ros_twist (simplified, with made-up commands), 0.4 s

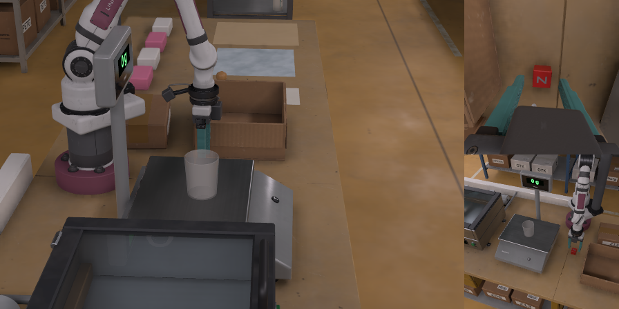R 159 206 909, 0 0 -100, 65 -76 0, 52. Camera 1400 -836 1726, -66 60 -45, 67 74 1

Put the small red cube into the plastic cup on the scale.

twist: {linear: {x: 0.000, y: 0.000, z: -0.029}, angular: {x: 0.00, y: -0.02, z: 0.02}}
gripper: {position: 0.052}
